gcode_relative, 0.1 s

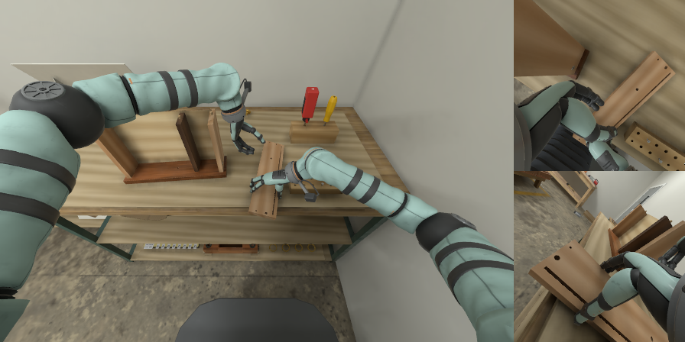R 469 -31 38, 3 21 -98, 18 96 21, 81, tips 12 -7 104, 18 86 105, 4 85 106. L 567 0 157, -15 -76 -63, -12 -62 78, 41, tips 13 -12 104, 18 -66 106, 4 -66 106. Base. Head 0 42. Camera 142 -1 528, 65 0 -76, 0 -100 0

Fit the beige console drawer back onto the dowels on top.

T1 G91 G1 X-0.3 Y-1.6 Z3.7 A3.7 B-0.9 C0.0 S65.8
T2 G91 G1 X-0.3 Y-0.3 Z-6.3 A0.5 B-0.3 C0.0 S41.4
